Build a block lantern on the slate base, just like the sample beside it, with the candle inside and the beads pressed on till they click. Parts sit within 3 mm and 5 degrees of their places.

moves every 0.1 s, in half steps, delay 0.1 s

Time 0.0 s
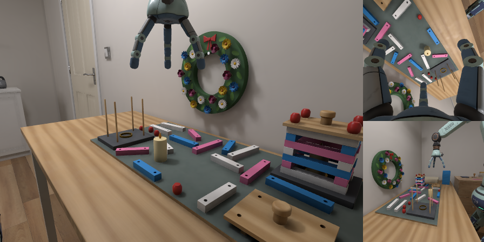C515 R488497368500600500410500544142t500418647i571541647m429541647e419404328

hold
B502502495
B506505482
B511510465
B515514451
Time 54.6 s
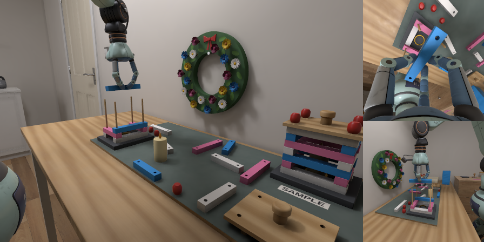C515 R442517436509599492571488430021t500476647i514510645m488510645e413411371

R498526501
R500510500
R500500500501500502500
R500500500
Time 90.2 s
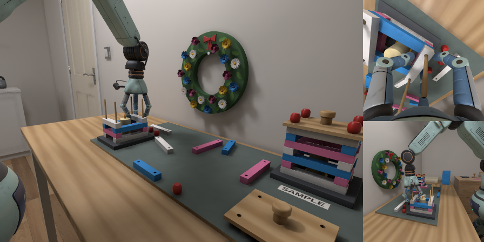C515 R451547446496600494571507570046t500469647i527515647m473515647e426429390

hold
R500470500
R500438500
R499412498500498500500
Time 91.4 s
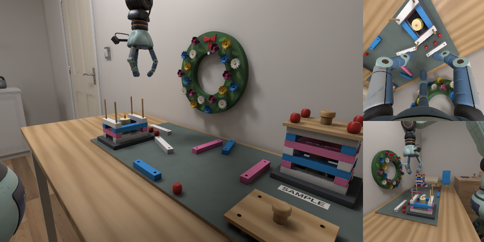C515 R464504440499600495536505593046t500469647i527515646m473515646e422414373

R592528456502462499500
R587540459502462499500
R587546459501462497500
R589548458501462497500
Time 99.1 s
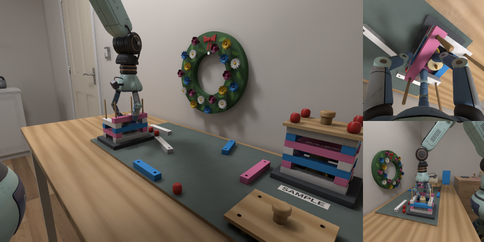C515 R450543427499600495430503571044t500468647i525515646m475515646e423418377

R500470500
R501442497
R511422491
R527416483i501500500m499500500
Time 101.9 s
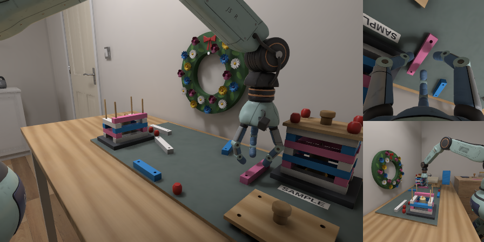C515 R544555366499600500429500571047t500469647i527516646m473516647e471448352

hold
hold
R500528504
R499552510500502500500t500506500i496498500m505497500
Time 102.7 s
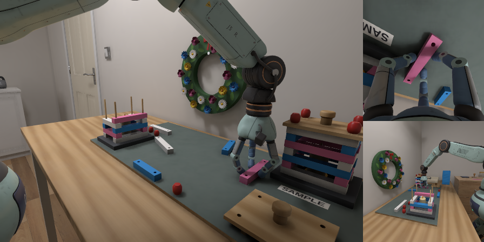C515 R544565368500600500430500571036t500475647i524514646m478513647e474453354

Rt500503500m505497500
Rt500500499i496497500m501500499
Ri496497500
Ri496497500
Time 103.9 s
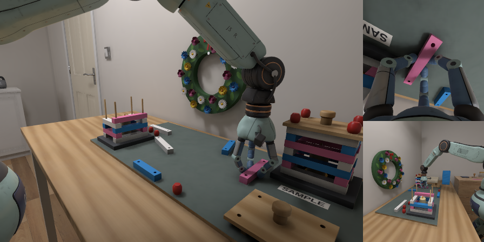C515 R544564368500600500430500571023t500476646i513510645m485511645e474452354

R500428500
R497406502m500495499
R490396506i499494498
R479392512
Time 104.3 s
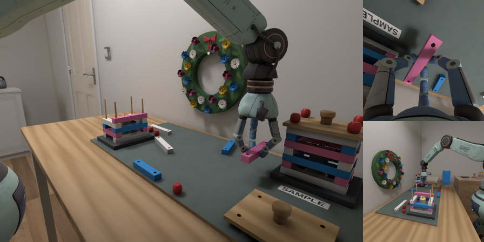C515 R543545368500600500430500571023t500476646i513510645m484510645e468442353

R464400522501500502500i496495497m503497498
R450412533
R434428541
R423446550499500503500
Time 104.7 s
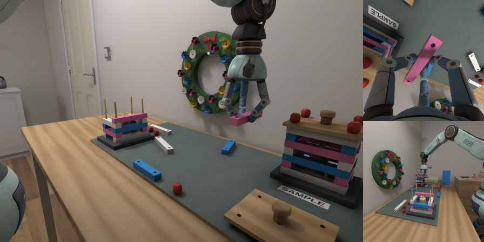C515 R532525375500600501430500571022t500476646i513510645m485510644e456428354

R417464553
R412480556502500503500
R409492558
R408498560
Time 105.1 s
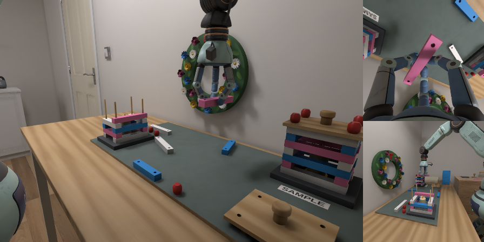C515 R513520387499600501430498571022t500476646i513510645m485510644e443418357

R408500560
R410500560
R407500559502500503500i498495498m501496499
R409500558
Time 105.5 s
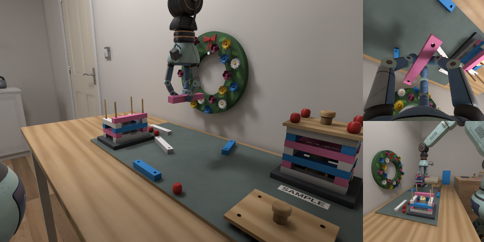C515 R493520400498600501430498571022t500476646i513510645m485510644e432413359

R409502558
R407502559i497495499m502497499
R407500559502500503500
R408500560
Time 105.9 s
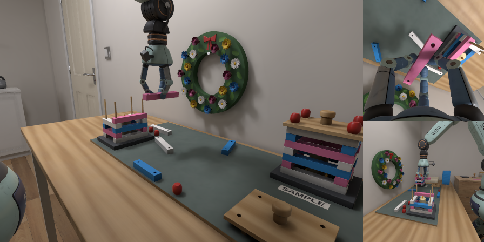C515 R473521413498600502430497571022t500476646i512510645m485510644e424410361

R408500560
R409500558
R407502559
R405502560502500503500
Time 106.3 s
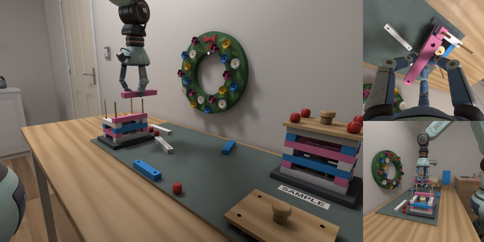C515 R453521426497600502430497571022t500476646i512510645m485510644e417409364

R409500558
R412500556
R424502549
R443502537504500503500
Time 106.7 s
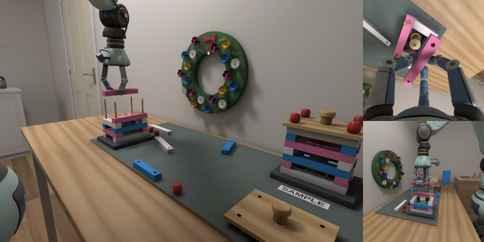C515 R434521438497600502430496571022t500476646i512510645m485510644e413410369

R466500521
R488498507501500502500i496495497
R498500501
hold
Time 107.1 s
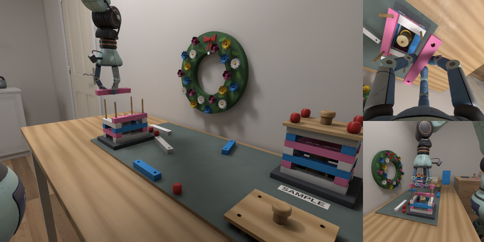C515 R429521440496600503430495572022t500476646i512510645m485510644e412410370

hold
Ri498495499
hold
hold
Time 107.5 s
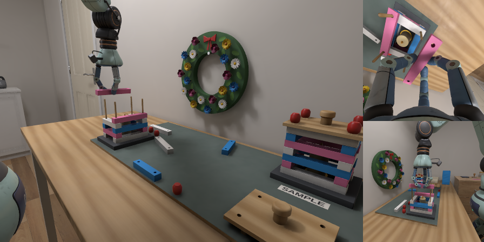C515 R430521440495600503430495571022t500476646i512510645m486510644e412410370

R518506495492500490500
R531512490486500483500
R521520493489500488500
R507528496
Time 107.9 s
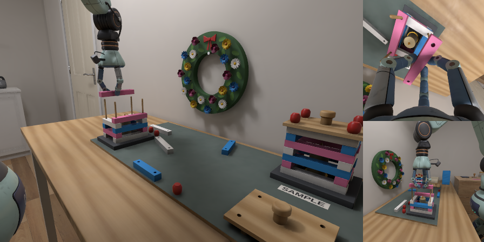C515 R434524439503600496430505571022t500476646i512510645m486510644e412411373

R500546500
R500564500
R500574500
R500570500t500505498i498496498m502497499
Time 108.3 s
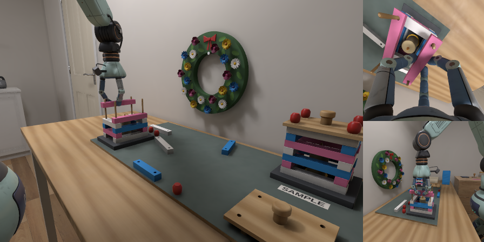C515 R434536439503600496430505571022t500476646i511510645m486510644e414416379

R500546500t500502500i499499500m501499500
R500520500t500499500i501501500m499501500
Rt500497500i503502500m497502500
Rt500495499i505502500m495502500
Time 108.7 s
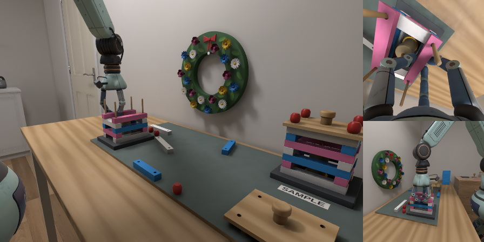C515 R434543439503600496430505571025t500474647i512511645m485511645e416419383

Rt500492500i515506501m490504501
Rt500496500i513504501m491503502
hold
Rm496501501
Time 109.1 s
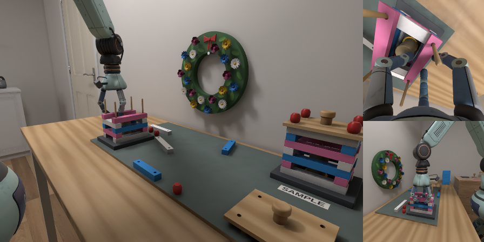C515 R434543439503600496430505571044t500469647i525516646m476515646e416418383

R500496500
R500474500500504500500
R500446500500510500500
R499422498500522500500
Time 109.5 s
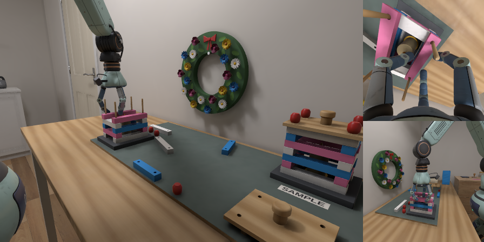C515 R434537439503600496433505574046t500469647i526516646m474515646e414416380

R501410497500532500500
R503406494501536502500
R508408486501536502500
R518418471501536502500
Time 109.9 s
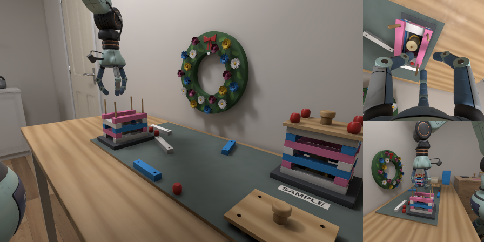C515 R435517437502600496454504588046t500469647i527516646m474515646e412409369

R528432455501536502500i501500500m499501500
R538466437500536500500
R543500426500536500500
R545530425500536500500
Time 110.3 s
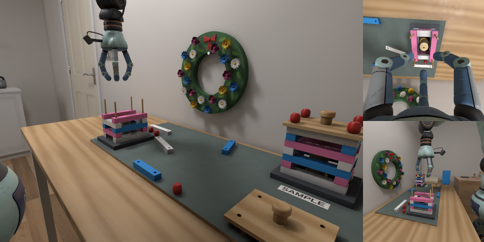C515 R442509424500600497480503598047t500469647i527516646m473516646e410404357

R543544430500536500500
R542554431500536500500
R539556435500536500500
R539558435500536500500
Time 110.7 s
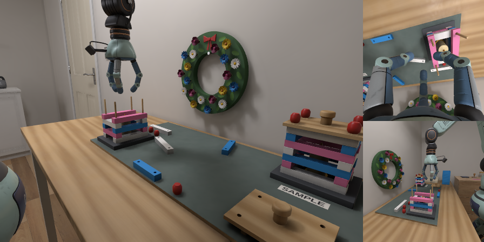C515 R451520409499600498507502600047t500469647i527516646m473516646e413404354

R539558435500536500500
R539556435499536498500
R539556435501536497500
R538558433501536497500
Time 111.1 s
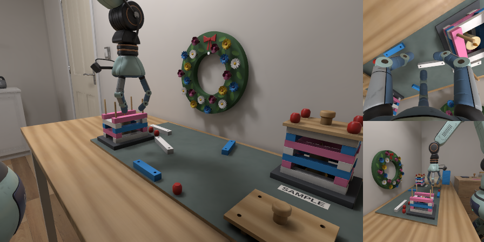C515 R459532395499600499534502594047t500469647i527516646m473516646e418406355

R538558433500536500500
R539558435500536500500
R539558435501536497500
R537556436501534497500
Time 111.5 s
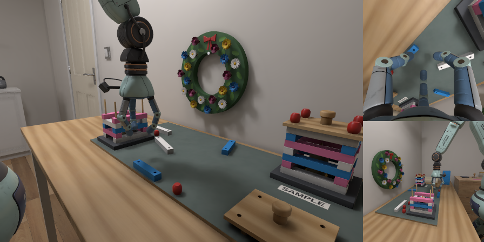C515 R468545381499600500558501581047t500469647i527516646m473516646e428410356

R536552437499534498500
R530542451499526498500
R520530466499518498500
R511516483499510498500
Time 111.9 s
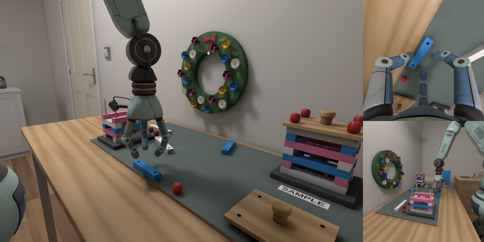C515 R474554370499600500573500568047t500469647i527516646m473516646e437414356

hold
hold
hold
hold
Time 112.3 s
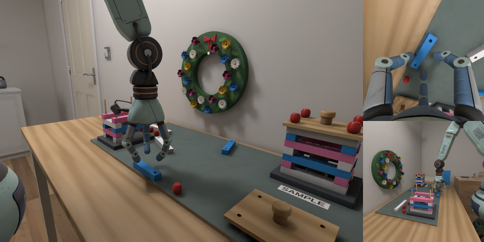C515 R474555369500600500574500567047t500469647i527516646m473516646e438415356

R503528501
R504554500t500505500i497498500m504497500
R503550501
R500530500502500499500t500505500i497498500
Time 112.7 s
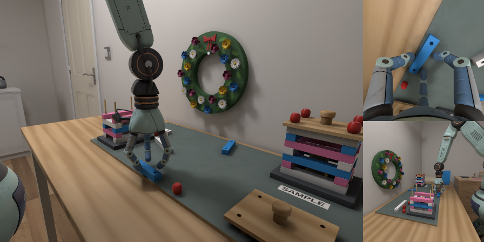C515 R475563369500600500574501567041t500472647i526515646m475514646e444420359

R500514500t500505500i497498500m504498500
Rt500505500i497498500m504498500
Rt500505500i497498500m504498500
Rt500501500i497498500m504498500
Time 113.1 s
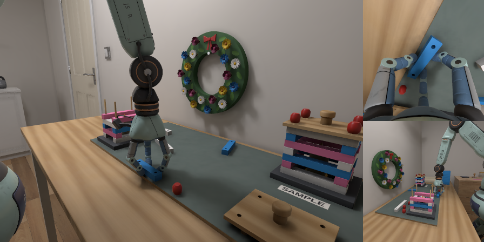C515 R475565369500600500574500567034t500477647i523513646m477512647e446421359

Ri496498500m500501500
Rt500499499i496497500
Ri496497500
Ri496497500
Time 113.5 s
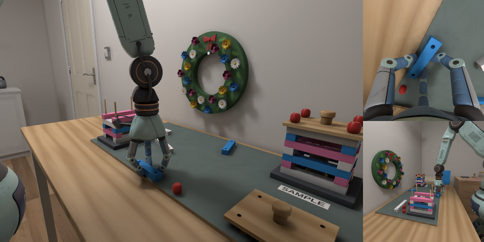C515 R475565369500600500574499567033t500476647i520512647m477513647e446421359

R500496500t500503499i498498499m503498499
R499476498t500506498i494496497m507496497
R500448500t500508497i493495496m509495496
R499422503m506496498
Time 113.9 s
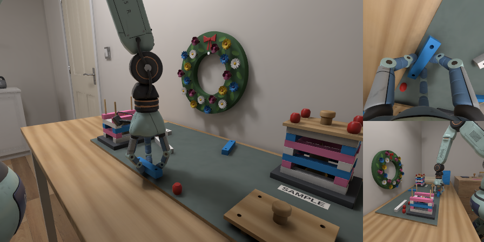C515 R475559369500600501574499567026t500477646i516511645m482512645e441417357

R498406505t500507498i496495498m502497499
R496400514500498500500i498495499
R495400524m500496500
R490408540
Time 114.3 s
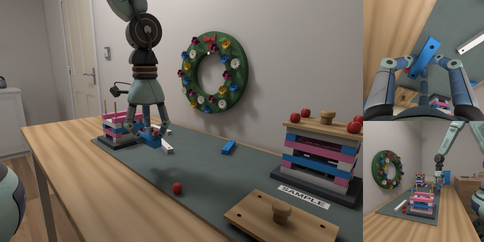C515 R474538372501600501574499567025t500477646i515511645m483511645e425407350

R486418558501498502500t500507497i499494498
R482432574
R481448586501498502500
R478468592
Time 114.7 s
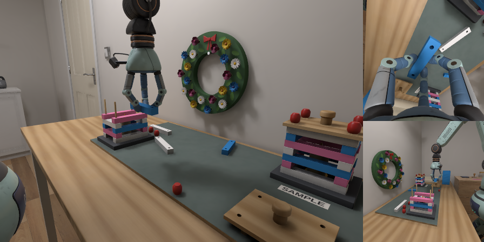C515 R471523387500600501573499568025t500477646i515510645m483511645e417404349

R477482598501498502500
R477492598i500494499m499496499
R476498600
R475502603503498501500
